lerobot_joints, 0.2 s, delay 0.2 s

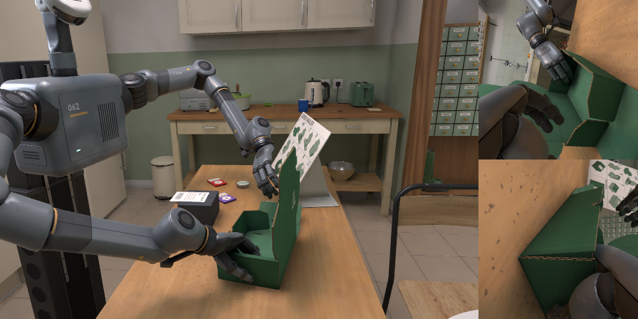R joints 51 60 -86 102 9 -11 6, 598 -85 25, 68 0 -73, 0 100 0, 3, tips 14 37 122, 24 56 124, 6 57 123, -14 57 121. L joints 76 84 -108 106 8 19 21, 584 203 126, 60 -14 -79, 7 99 -12, 59, tips 16 -9 123, 27 -84 125, 6 -85 124, -16 -85 121. Torso joints 654. Base. Camera 834 -729 522, -35 89 -30, 93 36 -3
{"right_j1.pos": 51.0, "right_j2.pos": 59.6, "right_j3.pos": -85.7, "right_j4.pos": 102.1, "right_j5.pos": 9.5, "right_j6.pos": -11.4, "right_j7.pos": 5.6, "right_grip.pos": 3, "right_thumb_x.pos": 14.2, "right_thumb_y.pos": 36.8, "right_thumb_z.pos": 122.3, "right_index_x.pos": 24.3, "right_index_y.pos": 55.7, "right_index_z.pos": 123.7, "right_middle_x.pos": 5.6, "right_middle_y.pos": 56.9, "right_middle_z.pos": 123.2, "right_ring_x.pos": -13.5, "right_ring_y.pos": 57.3, "right_ring_z.pos": 120.7, "left_j1.pos": 75.7, "left_j2.pos": 84.2, "left_j3.pos": -108.5, "left_j4.pos": 106.2, "left_j5.pos": 8.3, "left_j6.pos": 19.3, "left_j7.pos": 21.4, "left_grip.pos": 62, "left_thumb_x.pos": 16.4, "left_thumb_y.pos": -8.7, "left_thumb_z.pos": 123.1, "left_index_x.pos": 27.0, "left_index_y.pos": -84.4, "left_index_z.pos": 124.7, "left_middle_x.pos": 5.6, "left_middle_y.pos": -85.0, "left_middle_z.pos": 124.5, "left_ring_x.pos": -16.0, "left_ring_y.pos": -84.9, "left_ring_z.pos": 121.2, "t1.pos": 653.6, "forward.pos": 0.0, "left.pos": 0.0, "turn_left.pos": 0.0}

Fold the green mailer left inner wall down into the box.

{"right_j1.pos": 46.9, "right_j2.pos": 58.2, "right_j3.pos": -82.3, "right_j4.pos": 100.0, "right_j5.pos": 5.8, "right_j6.pos": -10.6, "right_j7.pos": 4.7, "right_grip.pos": 1, "right_thumb_x.pos": 22.2, "right_thumb_y.pos": 74.4, "right_thumb_z.pos": 101.4, "right_index_x.pos": 22.3, "right_index_y.pos": 35.5, "right_index_z.pos": 113.3, "right_middle_x.pos": 5.6, "right_middle_y.pos": 48.0, "right_middle_z.pos": 118.9, "right_ring_x.pos": -13.5, "right_ring_y.pos": 52.5, "right_ring_z.pos": 118.8, "left_j1.pos": 82.7, "left_j2.pos": 81.9, "left_j3.pos": -118.3, "left_j4.pos": 91.5, "left_j5.pos": 7.4, "left_j6.pos": 43.7, "left_j7.pos": 37.9, "left_grip.pos": 62, "left_thumb_x.pos": 16.3, "left_thumb_y.pos": -8.8, "left_thumb_z.pos": 123.1, "left_index_x.pos": 26.5, "left_index_y.pos": -84.6, "left_index_z.pos": 124.7, "left_middle_x.pos": 5.6, "left_middle_y.pos": -85.1, "left_middle_z.pos": 124.4, "left_ring_x.pos": -16.0, "left_ring_y.pos": -85.1, "left_ring_z.pos": 121.2, "t1.pos": 653.1, "forward.pos": 0.0, "left.pos": 0.0, "turn_left.pos": 0.0}
